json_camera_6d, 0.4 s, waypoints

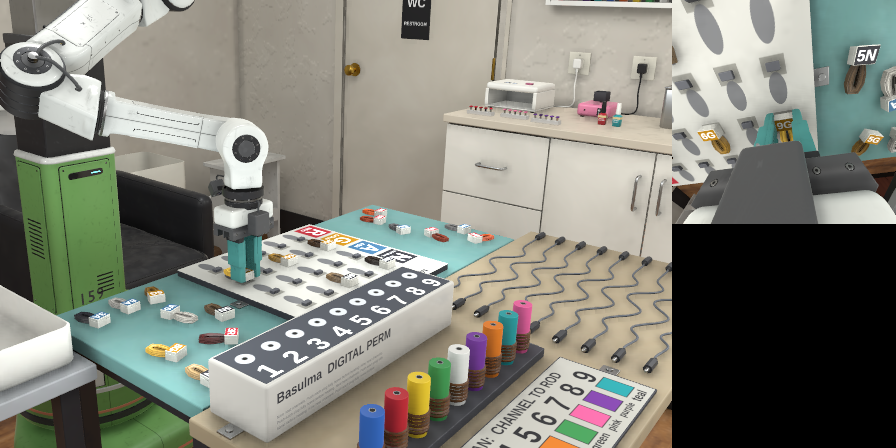R -157 82 1224, -1 95 31, -64 23 -74, 24. Base. Camera 494, 2 -95 -31
{"arm": {"position": [-0.157, 0.082, 1.224], "rotation": [0.770, 0.207, -0.604, -0.638, 0.228, -0.735], "gripper": 0.024}, "base": [0.000, 0.000, 0.000]}

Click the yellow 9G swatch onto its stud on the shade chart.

{"arm": {"position": [-0.157, 0.091, 1.227], "rotation": [0.770, 0.208, -0.604, -0.638, 0.228, -0.735], "gripper": 0.000}, "base": [0.000, 0.000, 0.000]}
